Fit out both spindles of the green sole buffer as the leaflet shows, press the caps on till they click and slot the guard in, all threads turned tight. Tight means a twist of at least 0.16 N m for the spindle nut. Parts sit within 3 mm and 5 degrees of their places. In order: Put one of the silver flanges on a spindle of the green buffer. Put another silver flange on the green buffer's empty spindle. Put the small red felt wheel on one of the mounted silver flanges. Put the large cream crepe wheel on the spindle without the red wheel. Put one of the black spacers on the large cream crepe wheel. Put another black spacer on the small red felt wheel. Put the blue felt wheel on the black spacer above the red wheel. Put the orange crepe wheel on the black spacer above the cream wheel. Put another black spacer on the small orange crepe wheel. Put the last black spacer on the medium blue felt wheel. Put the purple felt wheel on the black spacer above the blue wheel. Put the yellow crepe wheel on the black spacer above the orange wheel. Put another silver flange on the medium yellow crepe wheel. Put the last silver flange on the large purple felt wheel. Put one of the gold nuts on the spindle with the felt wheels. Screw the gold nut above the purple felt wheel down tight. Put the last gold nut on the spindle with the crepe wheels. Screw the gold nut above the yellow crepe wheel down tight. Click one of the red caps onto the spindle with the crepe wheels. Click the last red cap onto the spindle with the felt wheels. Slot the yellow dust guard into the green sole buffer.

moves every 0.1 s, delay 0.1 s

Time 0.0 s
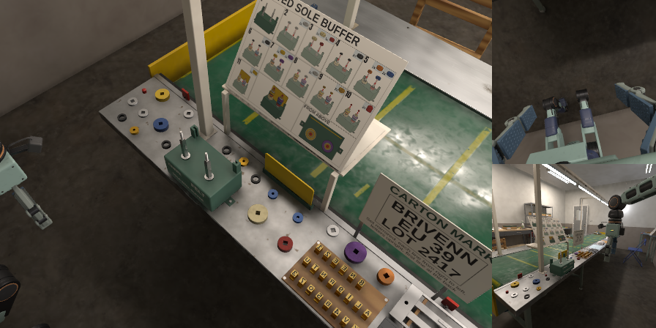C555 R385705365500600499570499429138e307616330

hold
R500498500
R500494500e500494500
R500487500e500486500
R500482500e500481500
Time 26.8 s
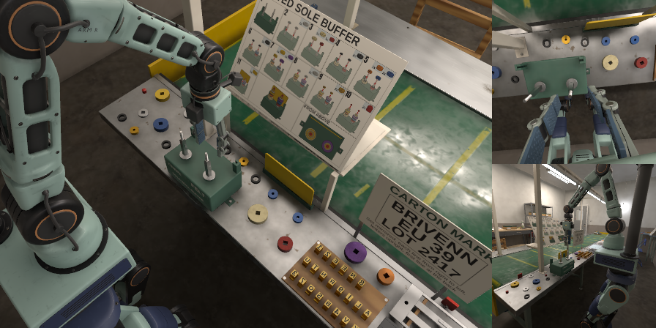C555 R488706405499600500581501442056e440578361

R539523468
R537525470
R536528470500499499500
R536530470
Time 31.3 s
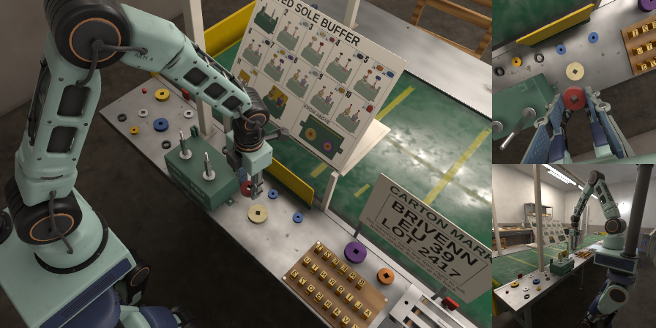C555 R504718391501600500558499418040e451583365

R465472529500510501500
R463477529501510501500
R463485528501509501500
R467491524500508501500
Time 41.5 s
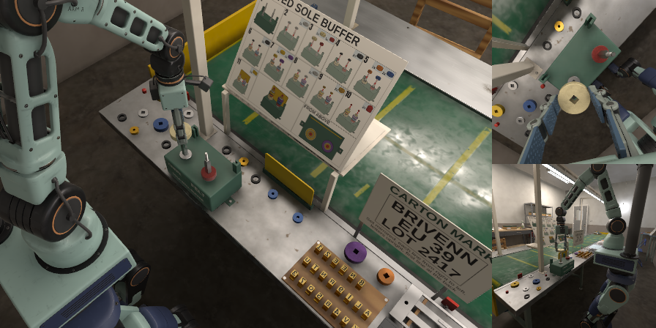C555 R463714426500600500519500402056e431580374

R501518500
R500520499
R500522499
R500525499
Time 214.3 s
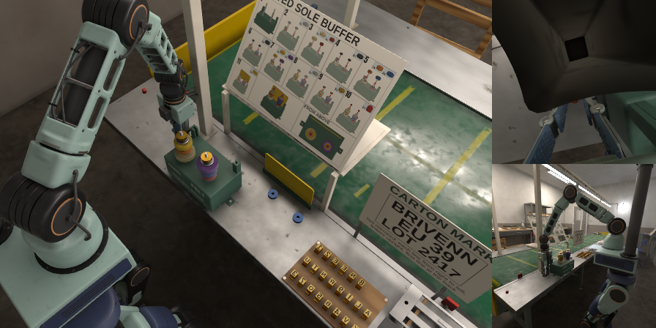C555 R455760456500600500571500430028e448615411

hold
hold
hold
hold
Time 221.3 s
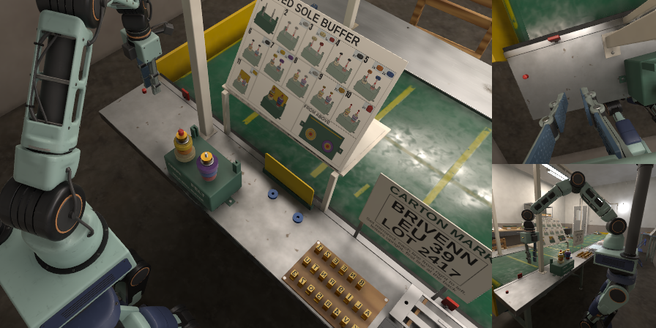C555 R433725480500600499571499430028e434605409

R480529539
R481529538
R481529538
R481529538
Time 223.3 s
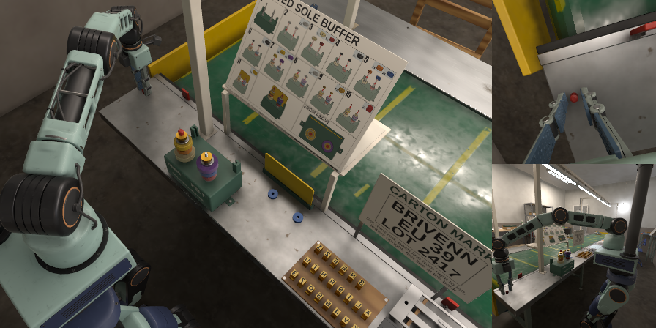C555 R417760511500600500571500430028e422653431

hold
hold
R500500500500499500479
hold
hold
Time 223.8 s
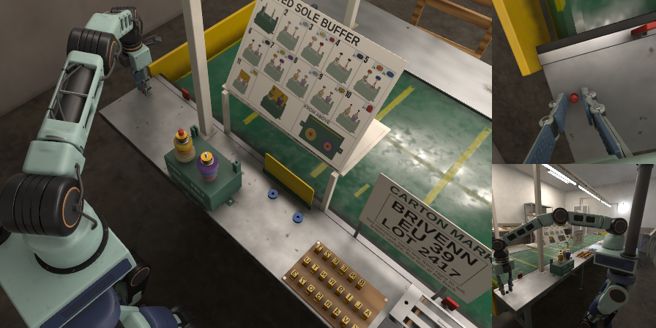C555 R417760511500600500572500430026e422653431

hold
hold
hold
R500496499
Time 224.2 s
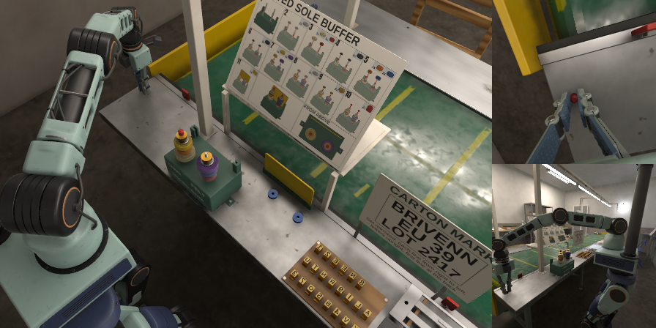C555 R417760511500600500572500430014e422653431

R500487499
R504477495
R511469485
R517467474
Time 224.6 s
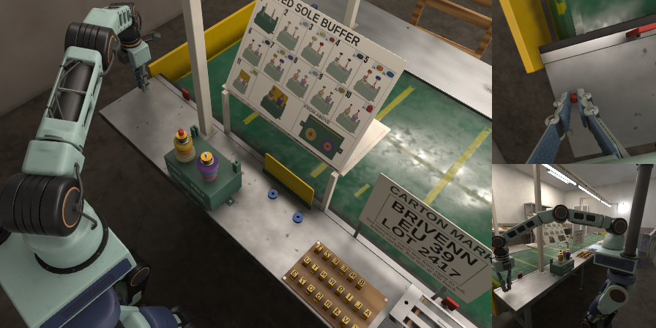C555 R418753509500600500572500430014e424642429

R522468466e520447480
R525473461499501500500e522452477
R527477460
R528478458
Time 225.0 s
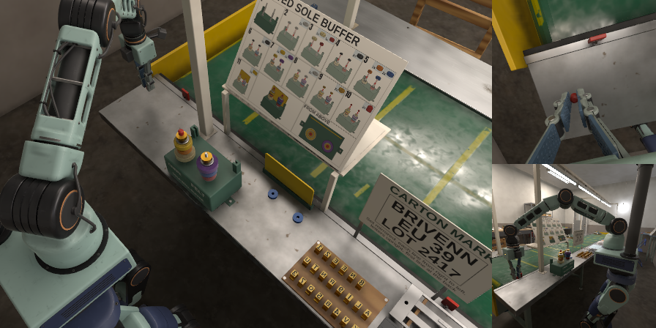C555 R428740494500600501571501430014e432619419

R528480458
R528481459
R528481458
R528481458
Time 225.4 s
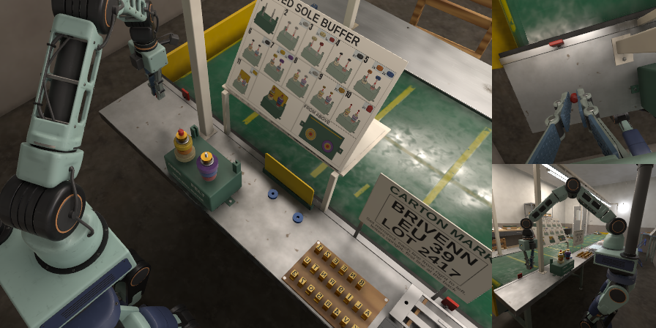C555 R441731476500600501571501430014e439604406

R528481459
R529481458
R530482458
R529483459
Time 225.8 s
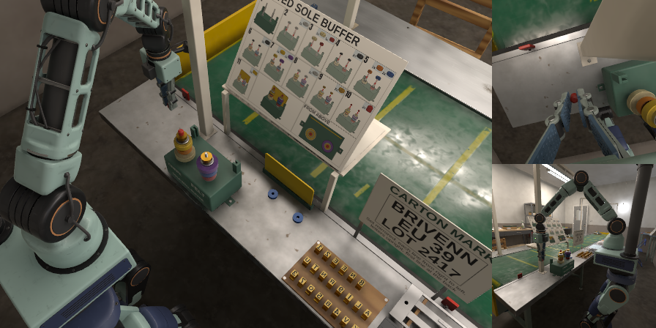C555 R453723458500600501571501430014e443593391

R528483458
R528483457
R527483456
R527483457
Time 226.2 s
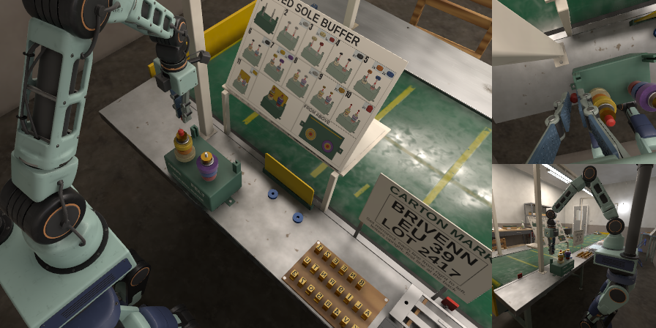C555 R465716439500600501571501430014e444584376

R526484456
R524485456
R523485457
R519487464
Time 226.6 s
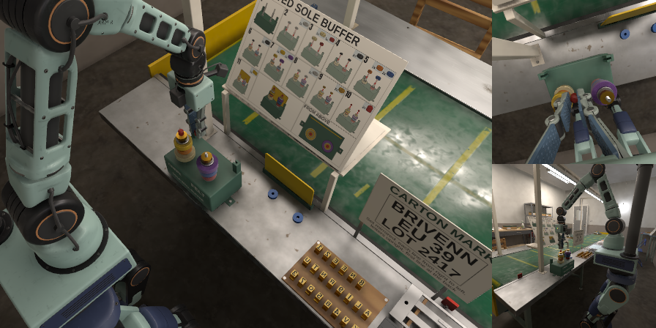C555 R476709420500600501571501430014e441579363

R514491474
R508495484
R504497493
R501499498
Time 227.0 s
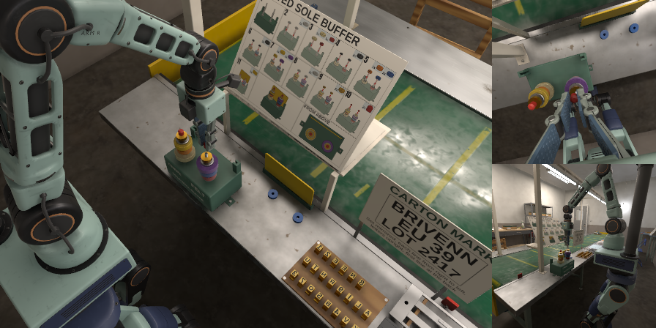C555 R482705409500600500571500430014e438577359

hold
hold
R499504500
R497507499
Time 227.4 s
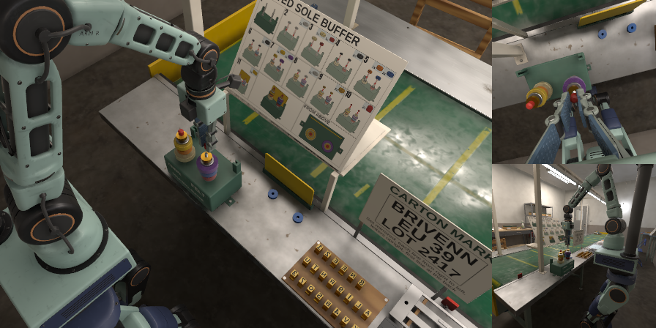C555 R482705409500600500571500430014e439578359

R497508498
R498508498
R499510499
R500511500
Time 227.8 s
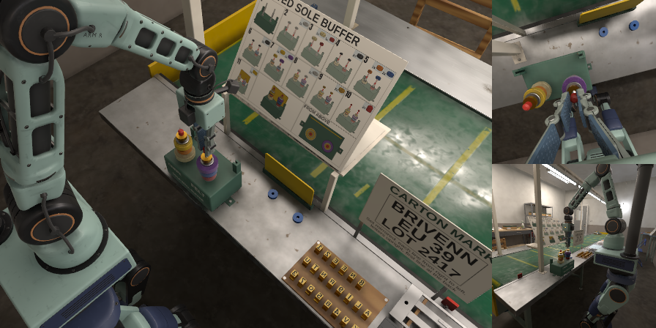C555 R481709409500600500571500430014e440578360

R500510500
R500510500
R500509500
R500508500
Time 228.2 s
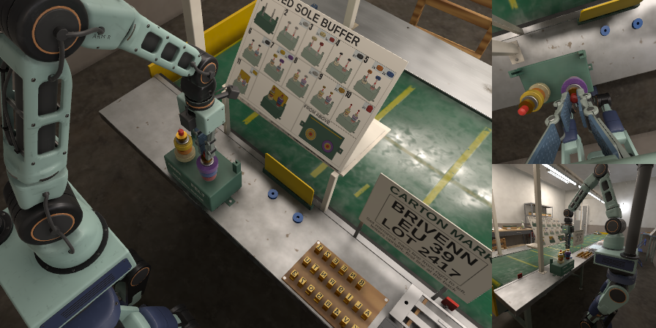C555 R481713409500600500571500430014e442579362

hold
hold
R500505499
R500502499
R500500500
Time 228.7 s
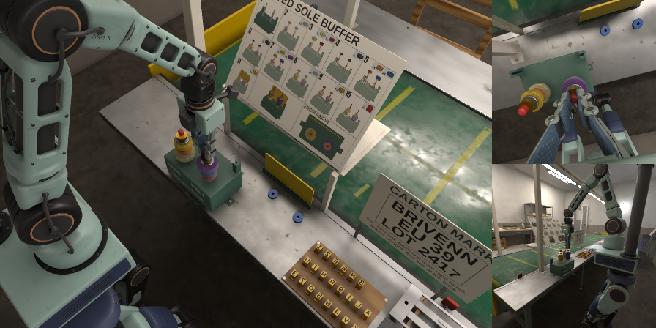C555 R481713409500600500571500430014e442579362

R500499500
R500498500500500499500
hold
hold
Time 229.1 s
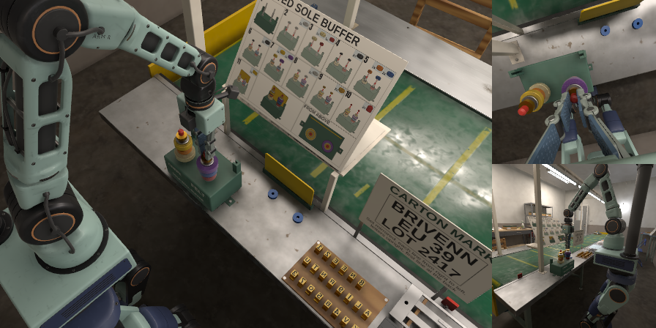C555 R481713409500600500571500430014e442579362

R500500500
hold
hold
hold
R500500500500500500514
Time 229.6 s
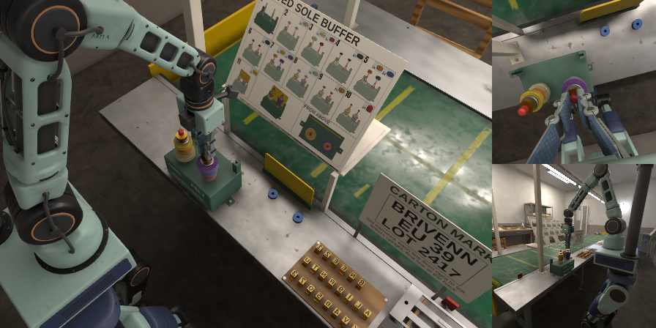C555 R481713409500600500571500430014e442579362

hold
hold
hold
hold
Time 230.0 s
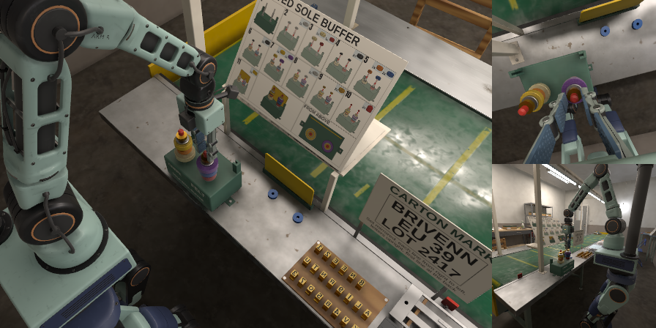C555 R481713409500600500571500430028e442579362

R500493500500499500500
R501484500500497500500
R504478500500492499500
R508477500500487499490
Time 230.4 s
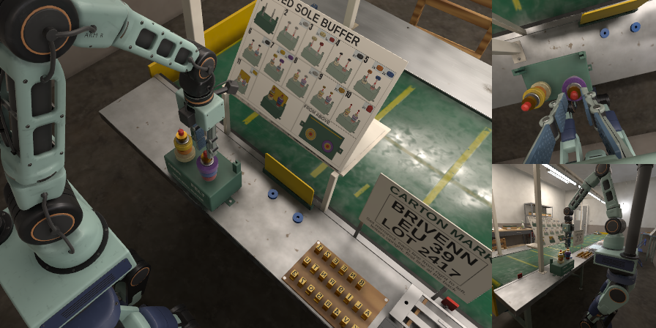C555 R481707409501600500576499434028e438577359

R515479500500483499500
R521482500500482499500
R526487501500482499500
R529491501500482498500
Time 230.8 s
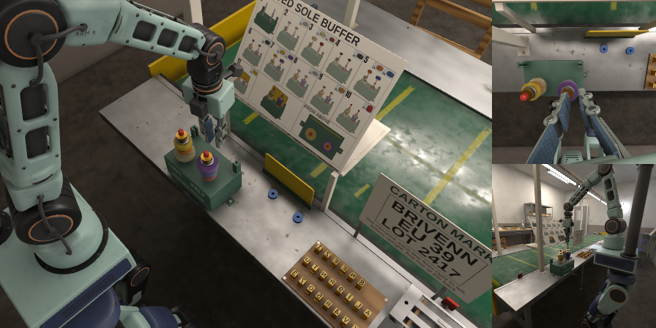C555 R490698409502600501590498456018e439577357

R529497501500482498500
R529502501500482498500
R529507501500482498500
R528510501500482498500
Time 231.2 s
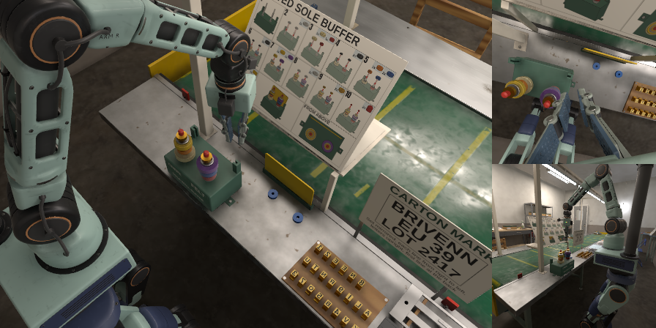C555 R503699409504600502598496483018e446580358

R526513501500482498500
R525516501500482498500
R524518501500482497500
R522520501500482497500
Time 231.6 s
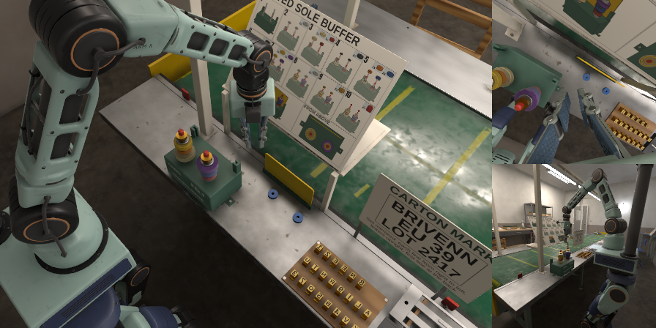C555 R514706410506600503599494510018e456585360

R521520501500482498500
R520521500500482498500
R519522500501482498500
R519522501501482498500
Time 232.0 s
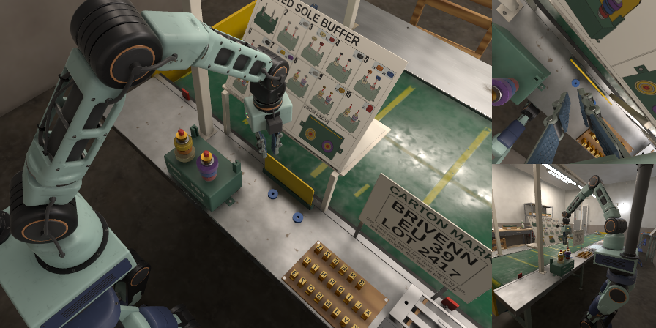C555 R522715410507600505592492537018e466591361

R519523500500482498500
R519523500500482498500
R517523500500483498500
R515521500500484498500
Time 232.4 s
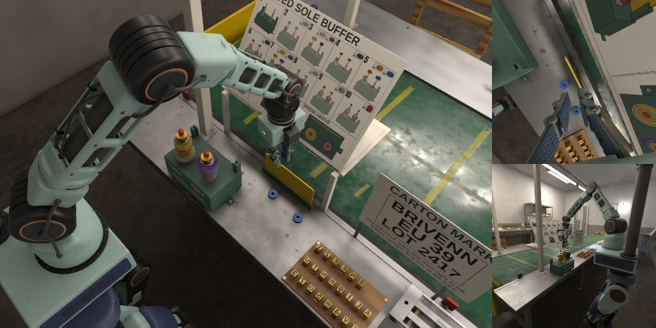C555 R531725410507600506579491561018e476599360

R512517500501488498500
R509513500501493499500
R505507500500497499500
R502503500
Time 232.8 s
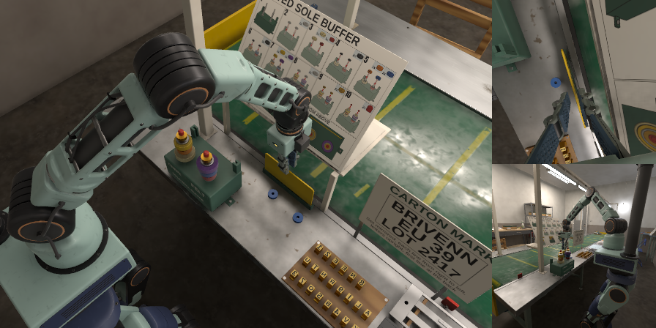C555 R535731410507599508570489570018e481603360

R500500500
hold
hold
R500506501
R500514502500499500500
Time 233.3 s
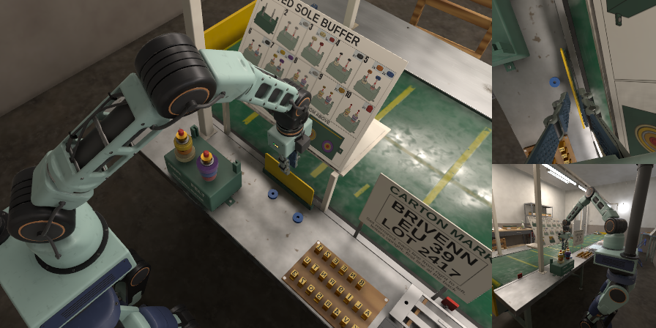C555 R535731410508599508570489570018e481604360

R501518502
R501516501
R500511501
R500507501
